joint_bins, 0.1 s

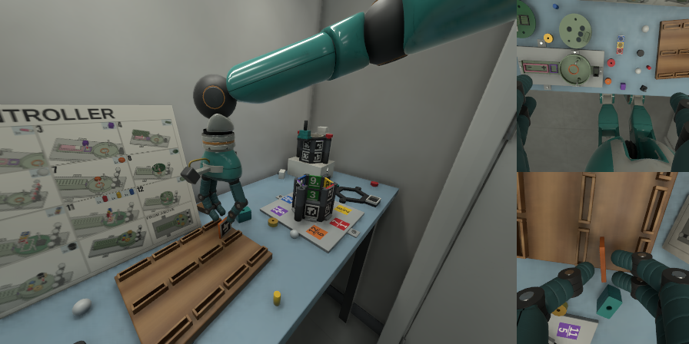R joints 84 62 -86 100 87 -70 37, 465 -221 68, 0 1 -100, 94 33 0, 16, tips 0 -17 146, 12 16 147, -12 16 146. L joints 121 64 -89 107 -64 86 -24, 415 143 322, 0 0 -100, 0 -100 0, 126, tips 0 75 145, 12 -74 147, -12 -74 147. Torso joints 477. Base. Head -42 21. Camera 177 -62 290, 69 -63 -36, -67 -74 0

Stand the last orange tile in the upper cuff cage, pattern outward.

127 127 128 127 127 129 128 32 128 128 128 128 128 128 128 128 128 128 128 128 128 128 128 128 255 128 128 128 128 128 128 128 128 128 128 128 128 128 128 128
